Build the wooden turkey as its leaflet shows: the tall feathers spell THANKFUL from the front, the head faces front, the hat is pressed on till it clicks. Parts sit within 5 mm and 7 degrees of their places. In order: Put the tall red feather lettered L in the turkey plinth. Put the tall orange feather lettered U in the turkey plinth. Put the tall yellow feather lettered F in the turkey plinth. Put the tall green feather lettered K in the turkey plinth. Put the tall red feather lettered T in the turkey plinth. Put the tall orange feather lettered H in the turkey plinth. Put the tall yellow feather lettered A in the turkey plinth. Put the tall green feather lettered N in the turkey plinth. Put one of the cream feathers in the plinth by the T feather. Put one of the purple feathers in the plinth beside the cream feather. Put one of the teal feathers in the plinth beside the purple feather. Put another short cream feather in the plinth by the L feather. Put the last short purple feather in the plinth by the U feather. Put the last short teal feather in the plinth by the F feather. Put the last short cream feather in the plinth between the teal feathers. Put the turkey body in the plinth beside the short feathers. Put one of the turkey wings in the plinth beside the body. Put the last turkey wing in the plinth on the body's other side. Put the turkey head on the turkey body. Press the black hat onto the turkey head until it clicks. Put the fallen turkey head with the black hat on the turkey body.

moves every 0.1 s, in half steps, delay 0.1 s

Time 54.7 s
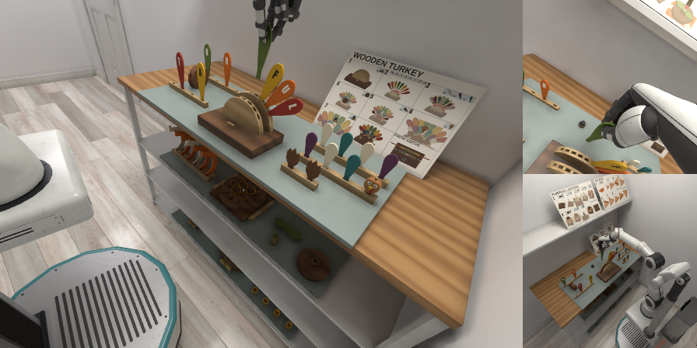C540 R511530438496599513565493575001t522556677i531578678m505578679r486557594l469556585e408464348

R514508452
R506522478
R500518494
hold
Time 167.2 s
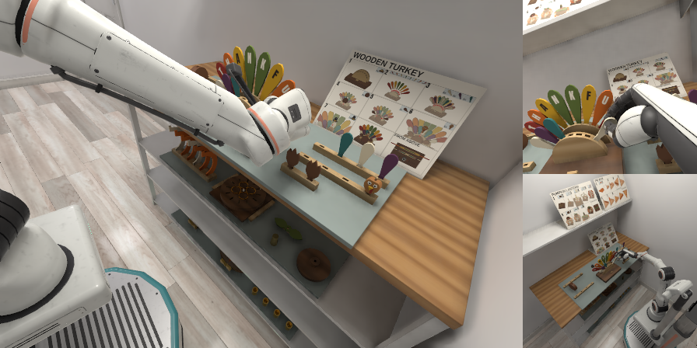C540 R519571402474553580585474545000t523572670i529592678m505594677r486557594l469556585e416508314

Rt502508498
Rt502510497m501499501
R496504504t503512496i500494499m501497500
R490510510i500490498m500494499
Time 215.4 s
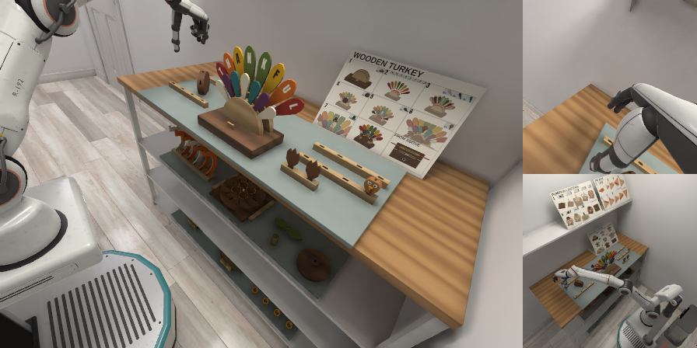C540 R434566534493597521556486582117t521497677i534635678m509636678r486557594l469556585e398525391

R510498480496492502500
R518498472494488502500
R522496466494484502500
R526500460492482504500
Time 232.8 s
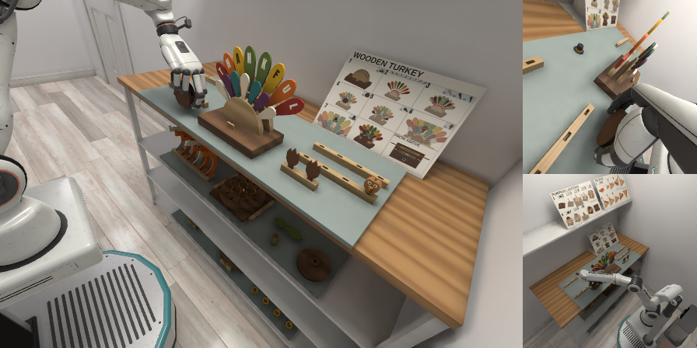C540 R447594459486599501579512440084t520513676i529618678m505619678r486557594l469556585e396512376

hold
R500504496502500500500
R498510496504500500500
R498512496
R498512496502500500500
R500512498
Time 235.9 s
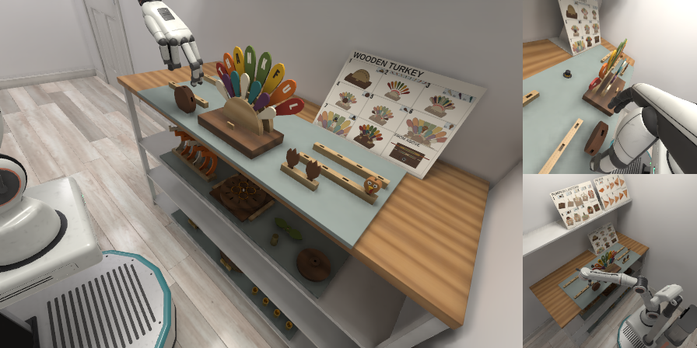C540 R446571457505599511575504434117t521497676i533635678m509636678r486557594l469556585e390507367

R500526496
R500518496500502498500
hold
hold
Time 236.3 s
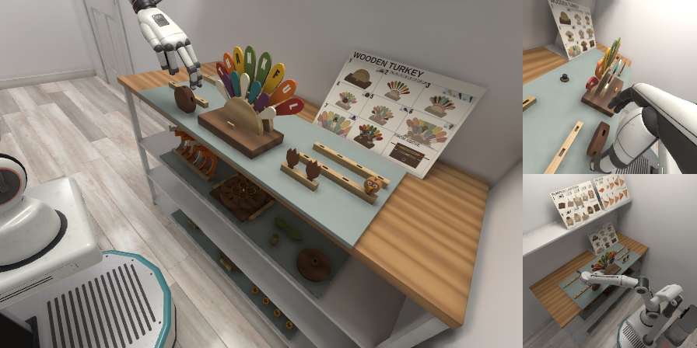C540 R446575457512598513573500432117t521497676i533635678m509636678r486557594l469556585e389506366

hold
R500500498
hold
hold
hold
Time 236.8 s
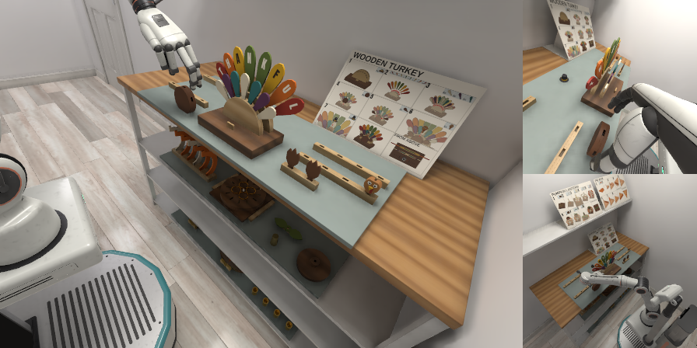C540 R446575457512598513573500432117t521497676i533635678m509636678r486557594l469556585e389506366

hold
R500514498500498500500
R498530498500498502500
R498542496
R500546496
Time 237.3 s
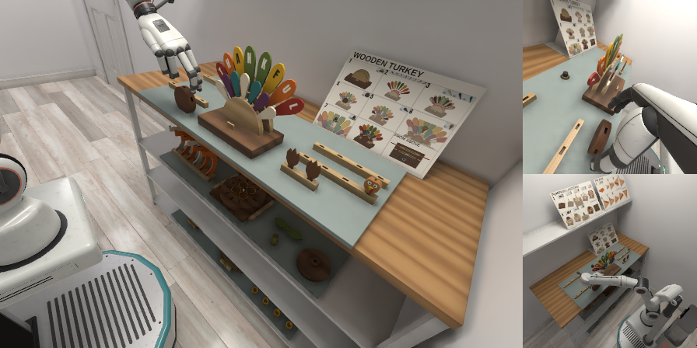C540 R445580457511599512574500432117t521497676i533635678m509636678r486557594l469556585e389506366

R500546498
R500546498
R500538496
R500530496
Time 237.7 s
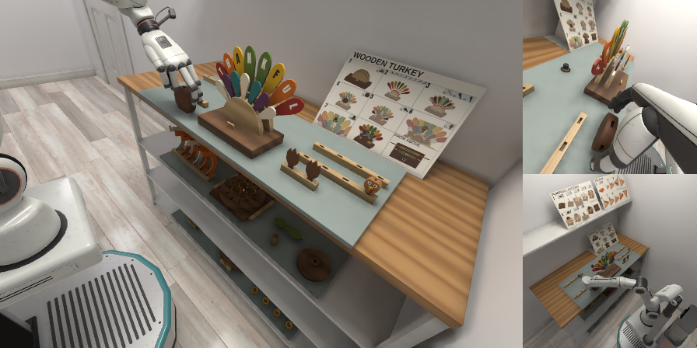C540 R445590457511599512574500432117t521497676i533635678m509636678r486557594l469556585e390507368

R500516498
hold
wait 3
Rt503514501i497489501m497489500
hold
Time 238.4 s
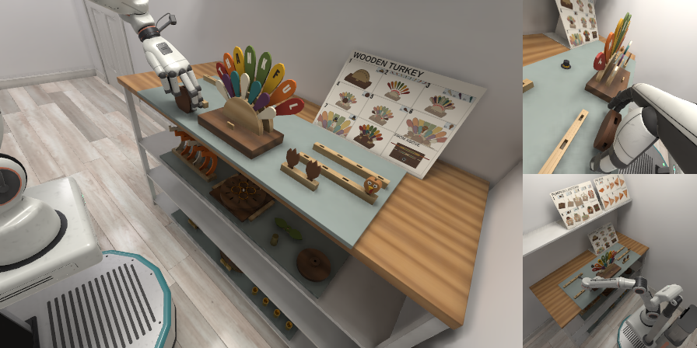C540 R445593457511599513574500432117t521497676i533635678m509636678r486557594l469556585e390507369

Rt502513500i497490501m497490500
Rt501507499i499494500m499491500
Rt501507499i500495500m500492500
Rt501508500i500494500m500491500
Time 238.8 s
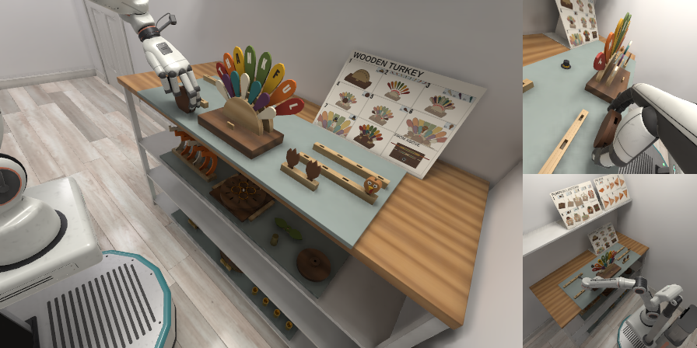C540 R446593457511599513574500432093t524510677i530625679m505624678r486557594l469556585e390507369

Rt501511500i500493500m500491500
Rt500514500i500493500m500490499
Rt499517500i500493499m501489498
Rt499520500i500492499
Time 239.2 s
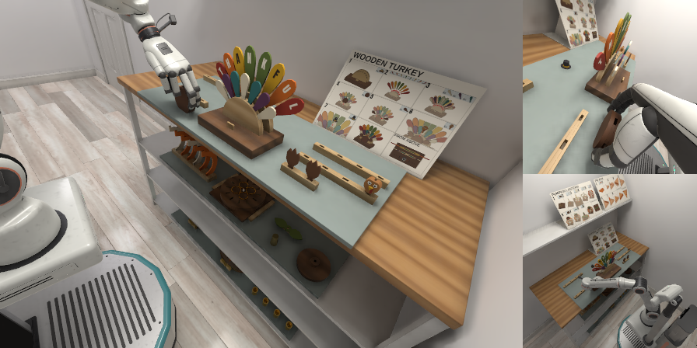C540 R446593457511599512574500432091t525509677i530622679m505621678r486557594l469556585e390507369

hold
hold
R500480496
R506462492
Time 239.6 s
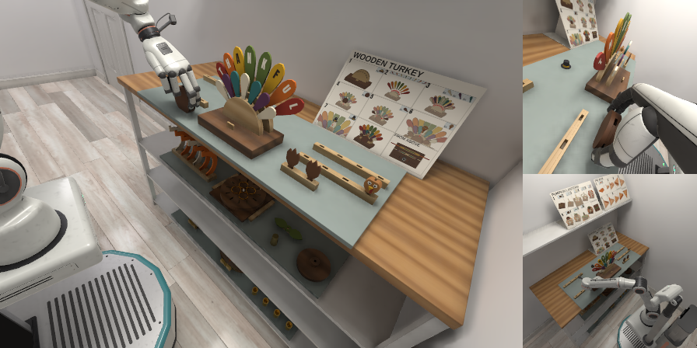C540 R445593457511599513574500432090t524509677i530621678m506621678r486557594l469556585e390507369

R522452478
R540452462
R558458448
R568464440
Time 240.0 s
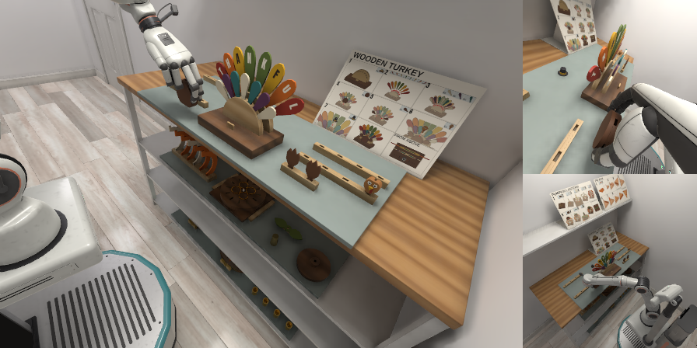C540 R450585453511599513574500432090t524509677i530621678m506621678r486557594l469556585e390505364

R574470434
R576470432
R576472432
R574474432
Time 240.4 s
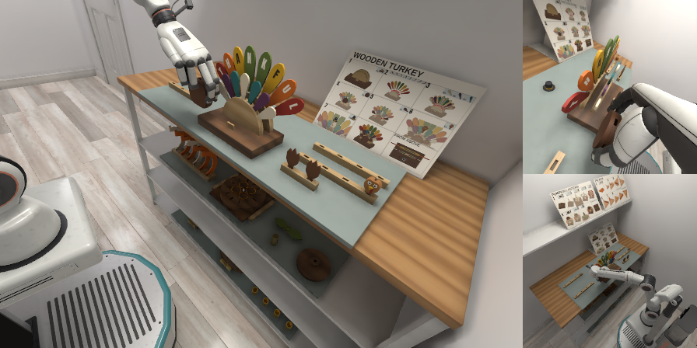C540 R466578439510599513574501433090t524509677i530621678m506621678r486557594l469556585e392502354

R574476434
R574480434
R566490442
R556502450
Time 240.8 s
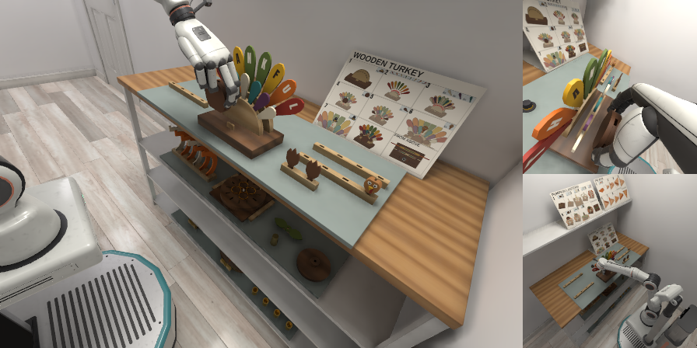C540 R484573424510599513574501433090t524510677i530622678m506621678r486557594l469556585e393500346

R536516466
R518522482
R506516492
hold
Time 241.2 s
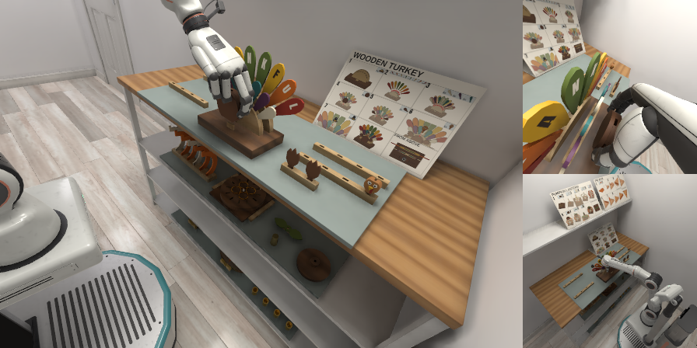C540 R491577417511599513574501433090t524510677i530622678m506621678r486557594l469556585e394500346

hold
hold
hold
hold
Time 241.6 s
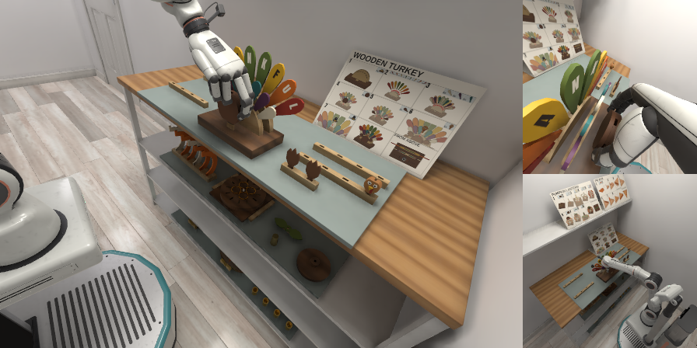C540 R491577417511599513574500432090t524510677i530622678m506621678r486557594l469556585e394500346

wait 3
R500502498498498502500
R500508498
R502510496498498504500
R502508496
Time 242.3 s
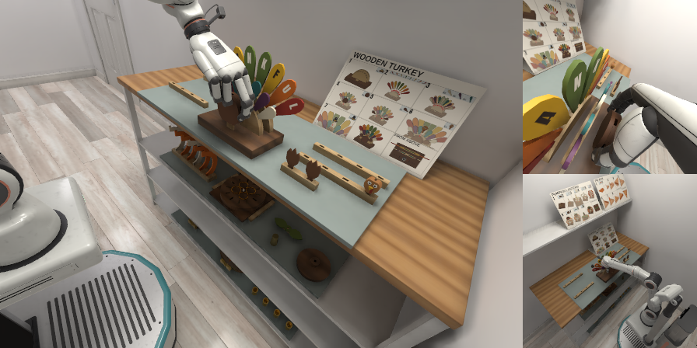C540 R491579417510599512574500433090t524510677i530622678m506621678r486557594l469556585e394500346

hold
hold
hold
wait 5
R500502498498500500500
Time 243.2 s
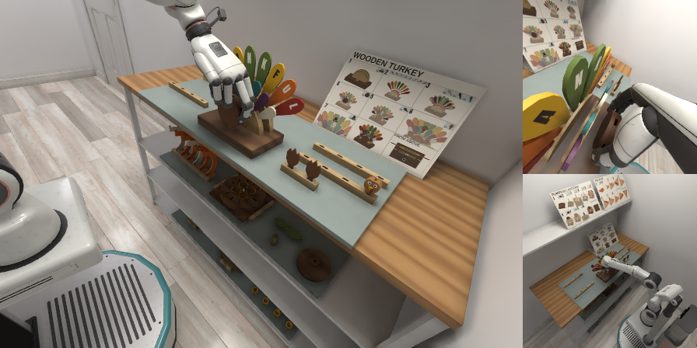C540 R491579417509599511575501434090t524510677i530622678m506621678r486557594l469556585e395501347

R500508498
R500510498
R500506496
R500502496
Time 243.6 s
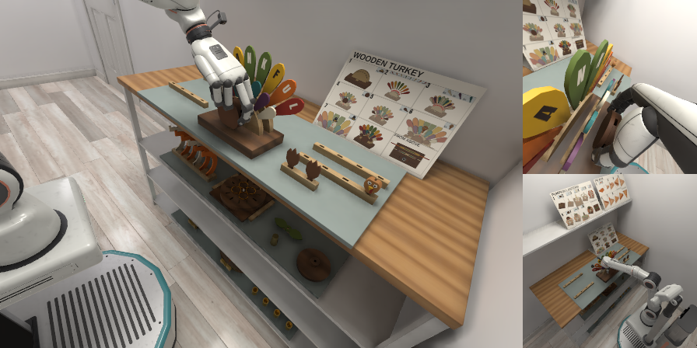C540 R491581417509599510575500434090t524509677i530621678m506621678r486557594l469556585e395501347

Rt497509499i499495500m499496500
Rt497513498i499492500m499495500
R500500498500500500500t497517498i499491500m499493500
Rt499521498i500491500m500491500
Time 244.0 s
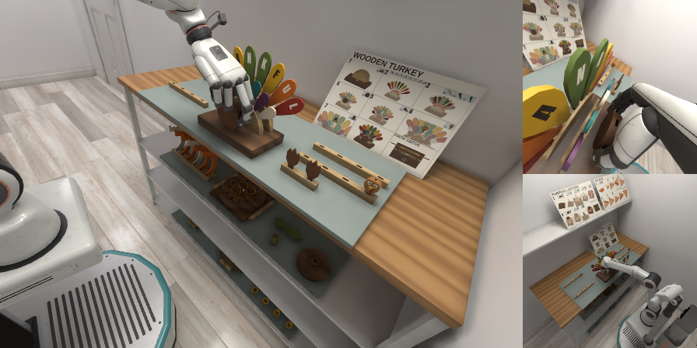C540 R491582417509599510575500434091t522509676i529621678m505621678r486557594l469556585e395501347

Rt499525498i500490500m501490499
Rt499524499i501490500m502489498
hold
hold
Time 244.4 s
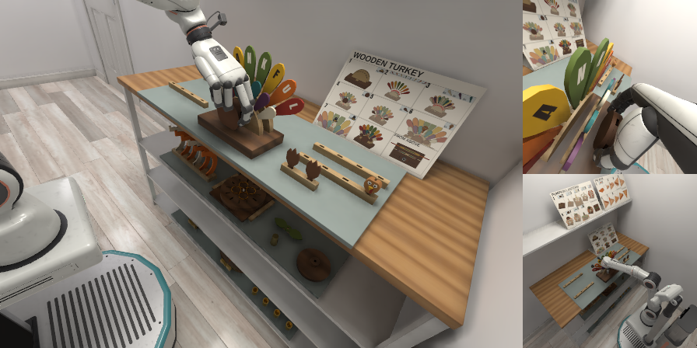C540 R491582417509599511575501434090t522510676i530621678m506621679r486557594l469556585e395501347

R500498498498500502500
R500502498496502502500
R502504500496502502500
R502504500496502504500
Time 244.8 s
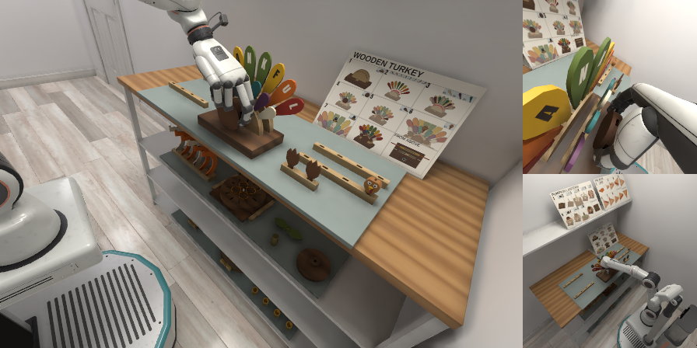C540 R491582417508599509574500433090t522510676i531621678m506621678r486557594l469556585e396501348

R502508498
R500512498
hold
hold
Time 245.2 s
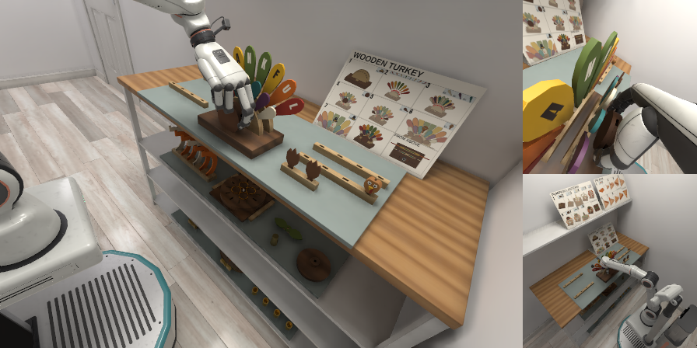C540 R491584417506600507574501432090t521510676i531621678m506621678r486557594l469556585e398502350

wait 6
R500500498t498504501i499498500m499498500
Rt499502500i500499500m500499500
Rt501500500i500501500m500501500
Rt501500500
Rt500499500i500502500m500502500
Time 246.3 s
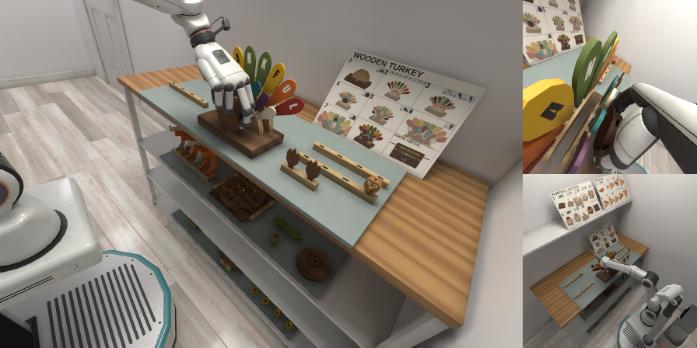C540 R492585417506600507574501432095t521507676i531623678m506623678r486557594l469556585e398502350

Rt500499500i500503500m500502500
Rt500496500i500505500m500505500
Rt500491500i501509500m501509500
Rt500493500i502507500m502508500
Rt500497500i502504500
Ri502501500
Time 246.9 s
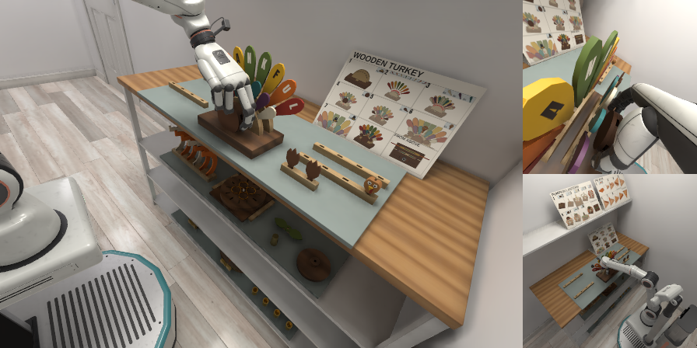C540 R492585417506600507574501432110t521500676i532631678m507631678r486557594l469556585e398502350

Rm501500499
hold
Rm501500500
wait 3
R498482496
R498462496
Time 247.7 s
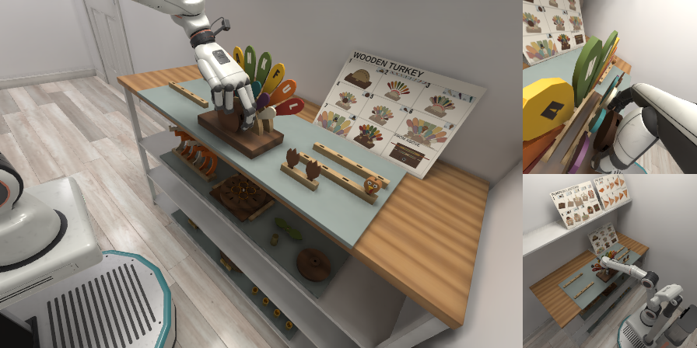C540 R492585417506600507574501432111t521500676i533632678m509633678r486557594l469556585e398502350

R500444498
R500440498
R490440488
R480446476
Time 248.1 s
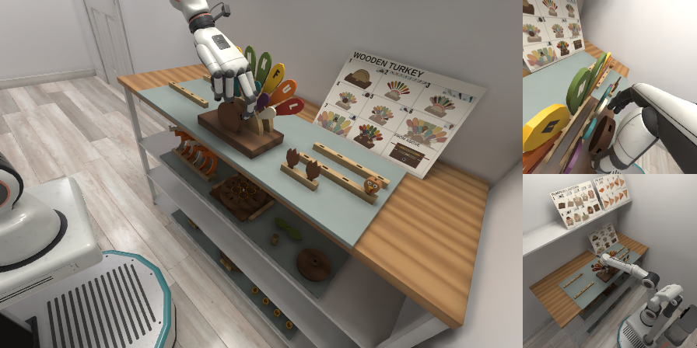C540 R491573417506600508574501432111t521500676i533632678m509633678r486557594l469556585e396501348

R476460472
R478474474
R486488484
hold
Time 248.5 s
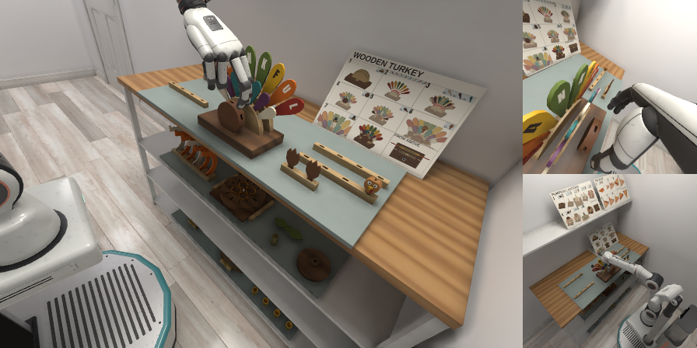C540 R487565412506600508574501432111t521500676i533632678m509633678r486557594l469556585e392500343

hold
hold
R508494490500494502500t500504501i500498500m500498500
R520488482502486504500t500510501i500493500m500492500
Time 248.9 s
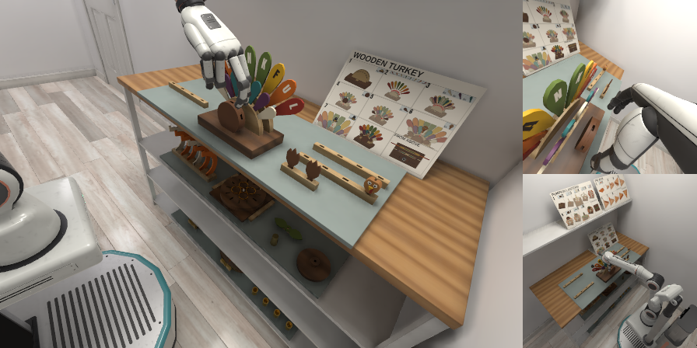C540 R486565412506600507574501432111t521500676i533632678m509633678r486557594l469556585e392499343

R530482472504478508500t500513500i500488500m500488500
R536478466504470508500i500488500m500488500
R540476460504466506500t500509500i500488500m500488500
R542476458504464506500t500510500i500488500m500488500
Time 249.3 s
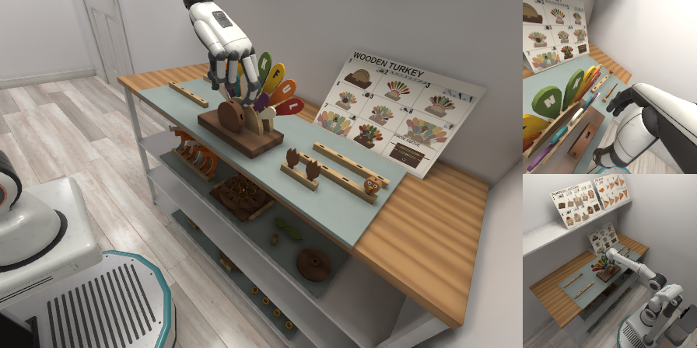C540 R492562407499600510583506445087t521512677i533621678m509621678r486557594l469556585e391499339

R542476458506464504500t500510500i500488500m500488500
R542478460506464502500t500509500i500488500m500487500
R540480460506466498500t500509500i500488500m500487500
R538482464506466496500t500509500i500488500m500487500
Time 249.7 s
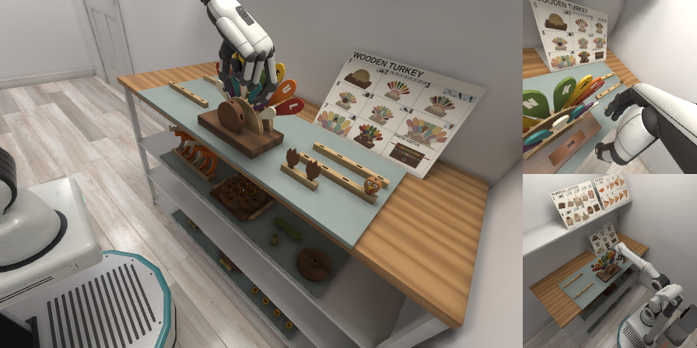C540 R501558399491599511595512470062t521523677i533606678m509606678r486557594l469556585e390498335

R536484466506468494500t500510500i500487500m500487500
R534486468506470494500t500510500i500494500m500494500
R534488470506468492500t500511500i500495500m500496500
R534490472506470488500t500501499m500497499
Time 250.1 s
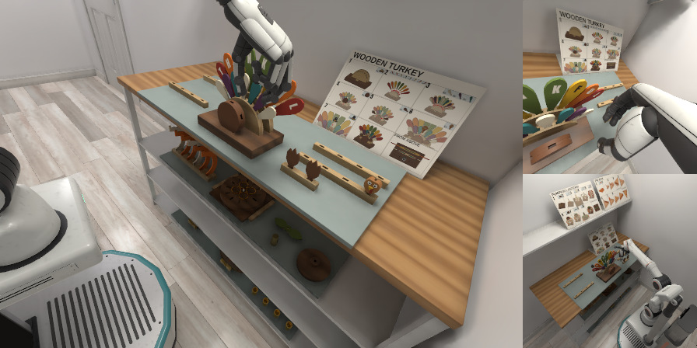C540 R510554391491599513600510499033t521536677i533591678m509591678r486557594l469556585e390498333

R530492474506472488500t501508498i499493499m500494498r500500497l501500497
R526492476506474488500t500503500i500499500m500499500r499500500l501500500
R524496480504474488500t500507499i500497499m500498499r500500499l501500499
R522498480504474488500t501513497i500495498m499495498r500501497l500500497
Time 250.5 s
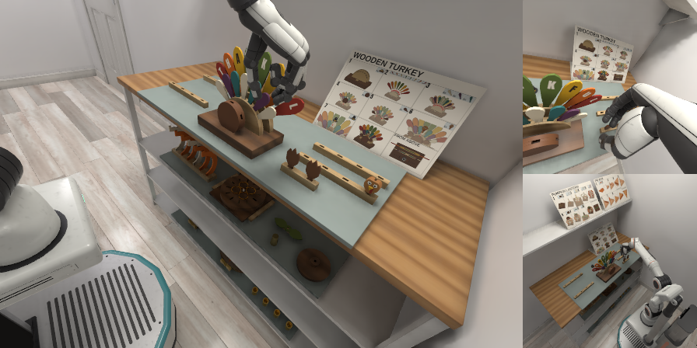C540 R516553386495599515598503518022t522543676i533586678m509586677r486557592l470556583e390498332

R520498482504476488500t500500501i500502500m500502500r500500501l500500501
R518498482506478488500
R518500484506478488500l500500502
R518500484504478488500
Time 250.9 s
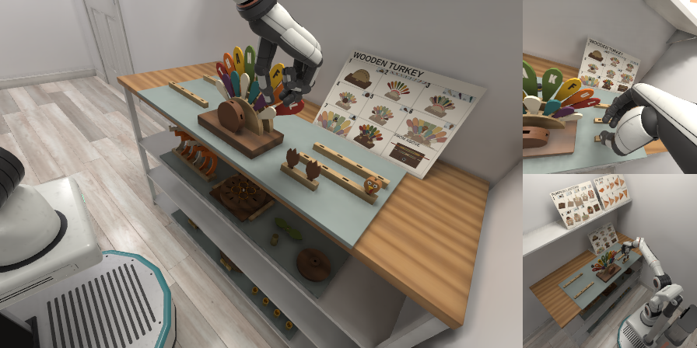C540 R521553383500599516593494537020t522546676i533588677m509588677r486557593l470556584e391498331

R516500486504478490500l501500500
R516502486506478488500l501500500
R518508488506480488500
R516512488506480488500
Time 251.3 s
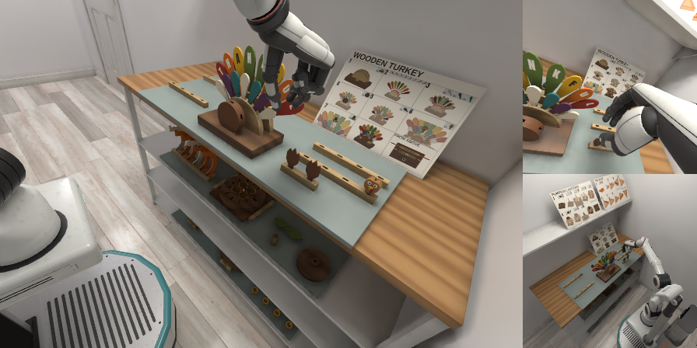C540 R525553380506598520584484552024t522544677i533589678m509589677r486557594l470556585e394499331

R516516490506480486500
R514522490504482486500
R514530492504484486500
R512536492504482486500
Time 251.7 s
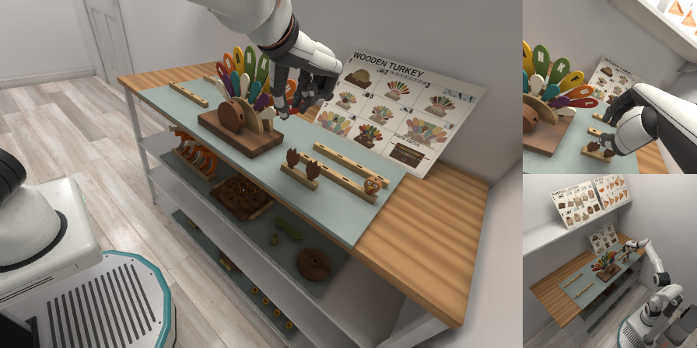C540 R530557378513596525572474564024t522544677i533589678m509589677r486557594l470556585e398499330

R510546492504484486500
R508556496504486488500
R506560496502490490500
R504560496502492490500
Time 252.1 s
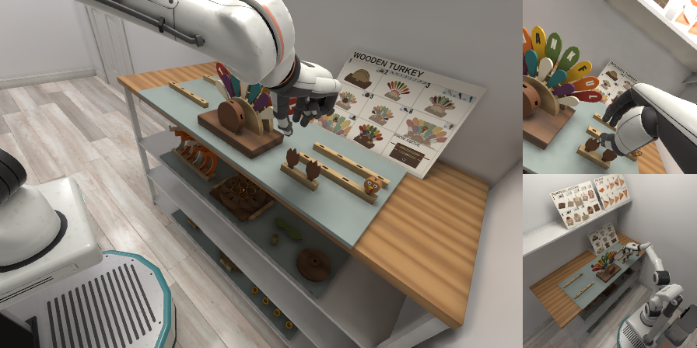C540 R532566377519594528562466571024t522544677i533589678m509589677r486557594l470556585e401500330

R502550498502494494500
R500538498500496496500
R498518498
hold
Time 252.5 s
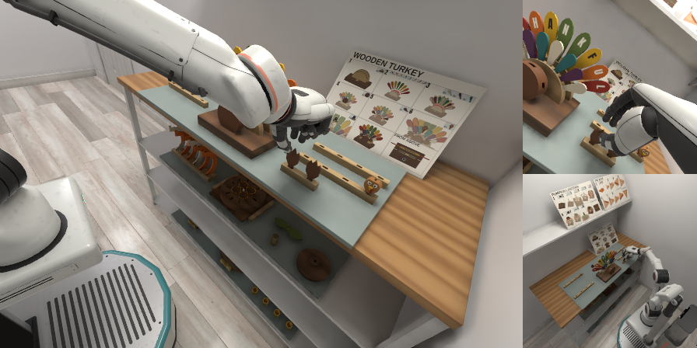C540 R534578376523593530556462574024t522544677i533589678m509589677r486557594l470556585e405501329

hold
hold
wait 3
R498498502
hold
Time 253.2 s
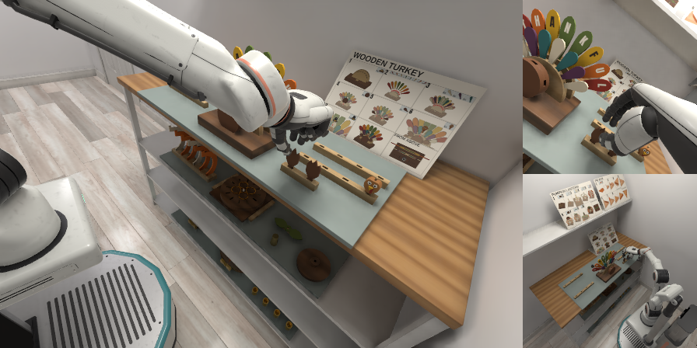C540 R533578376523593530556462574024t522544677i533589678m509589677r486557594l470556585e405501329

hold
hold
Rt502516497i498505500m498506500
hold
Rt502516497i498506500m498506500
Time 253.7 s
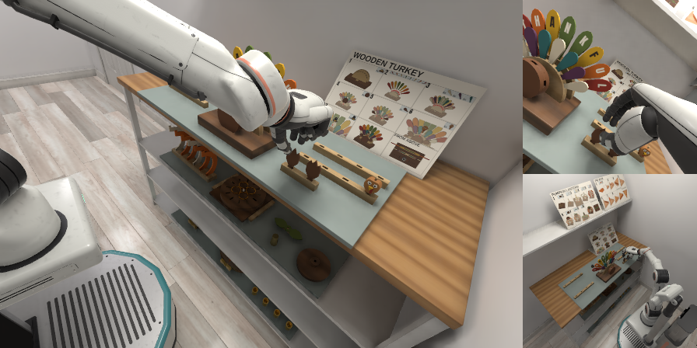C540 R533578376523593530556462574020t523551676i532592678m508592677r486557594l470556585e405501329

Rt502515496i498507500m498507500
Rt501511497i499507500m499507500
Rt501507498i499506500
hold
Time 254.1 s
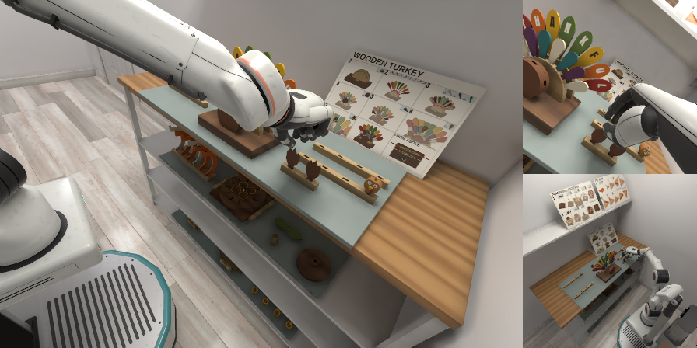C540 R533578376523593530556462574011t525569672i530601678m506601677r486557594l470556585e405501329

hold
hold
R500514498
R500530498502502500500
R500540498
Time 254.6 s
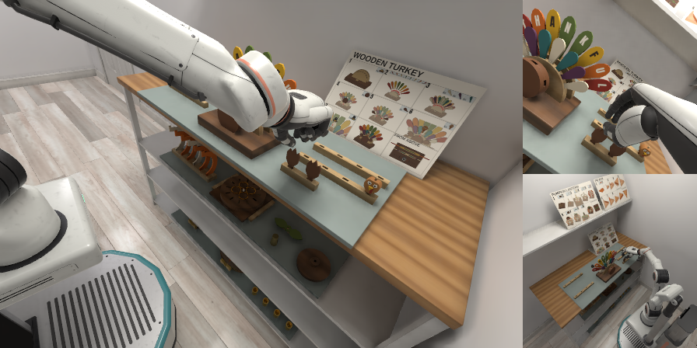C540 R533579376523593530556462574011t525569671i530602678m506602677r486557594l470556585e406501329

R498542498
R498538498
R498530500
R498516500
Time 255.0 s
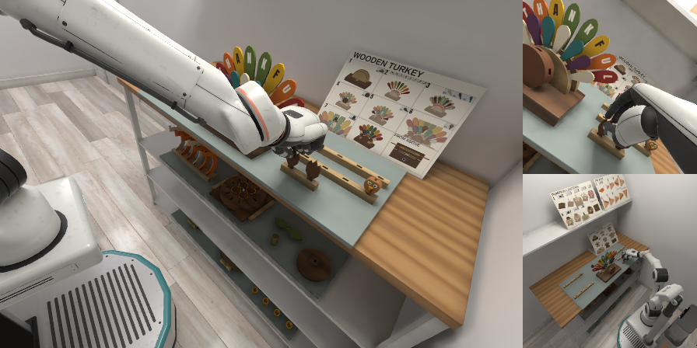C540 R534588376523592531557462573011t525569671i530602678m506602677r486557594l470556585e408502329

hold
hold
Rt501505498i500495501m499494501
hold
Rt501505498i500495500m500494500
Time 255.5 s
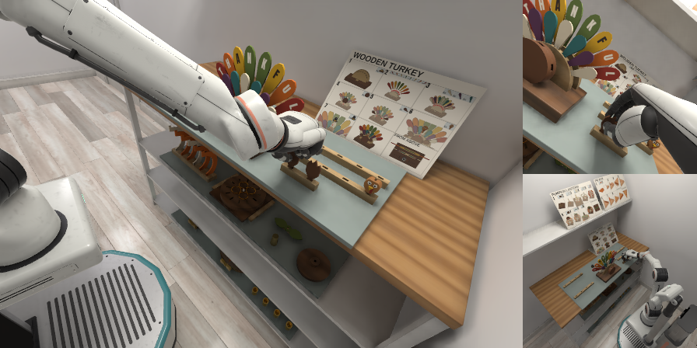C540 R534590376523592530557462573007t525571671i530600679m506599678r486557594l470556585e409502329

Ri500493499m500496499
Rt500503499i500492499
Rt500504498m500497500
Rt499506497i501493499m500496500
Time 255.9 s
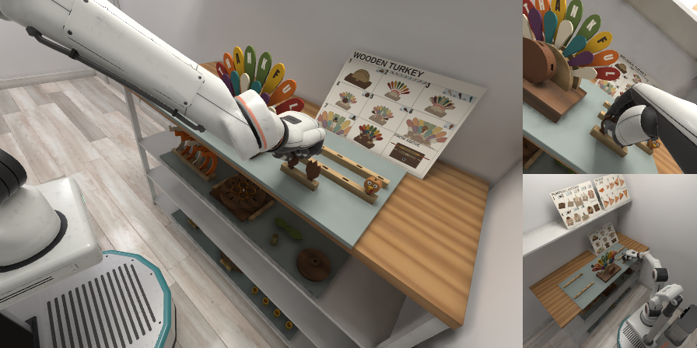C540 R534590376523592530557462573001t526573670i530595679m505595678r486557594l470556585e409502329

Rt499508496i500491499m501495500
Rt499509494i500491498m501495499
Rt499510493i499489497
hold
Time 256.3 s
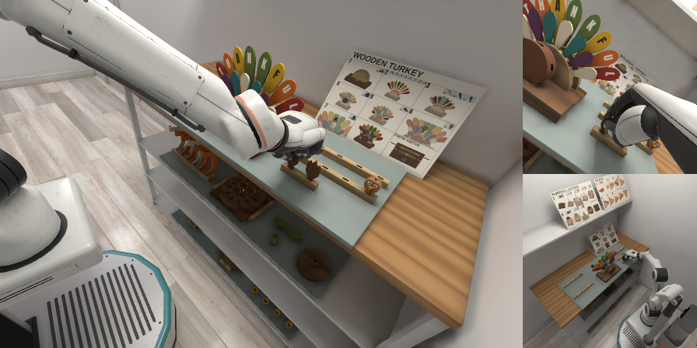C540 R534590376523592531557462573000t525573670i530594679m506593679r486557594l470556585e409502329

hold
R500482498
R498464500
R496452502496498498500
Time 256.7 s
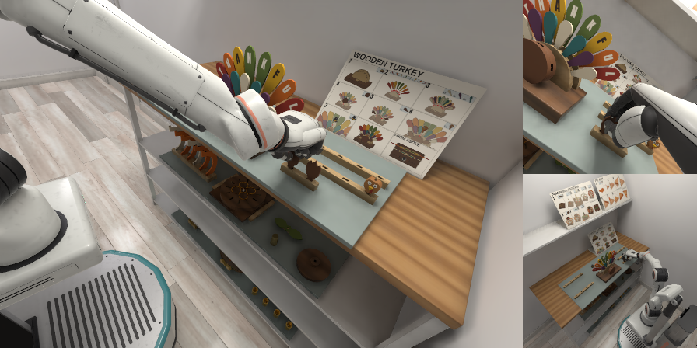C540 R534589376523592531557462573000t525572669i530593678m506593679r486557594l470556585e409502329

R492446506494498498500
R486434514488496498500
R480426522482496498500
R472426530478496496500
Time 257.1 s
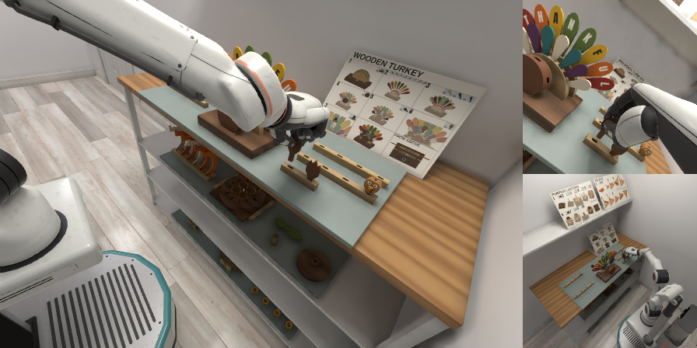C540 R532578377524593526555465576000t524573668i530593678m506593679r486557594l470556585e404501330

R466434534476496494500
R458440538476496494500
R452450542476496494500
R446458546478496492500
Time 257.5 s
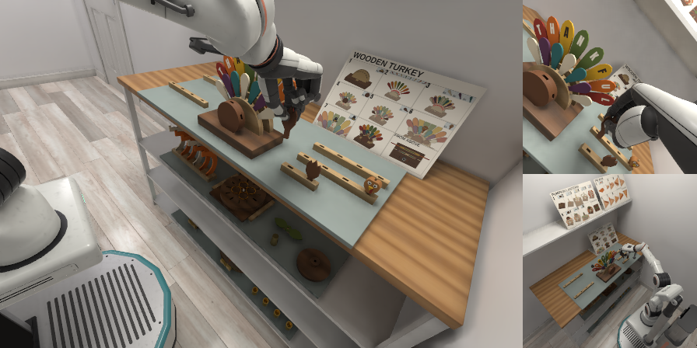C540 R526564384526596510552477582000t524573668i530593678m506593679r486557594l470556585e394499331

R442466548478496492500
R436472550478494492500
R434476552480494492500
R432480552482494490500
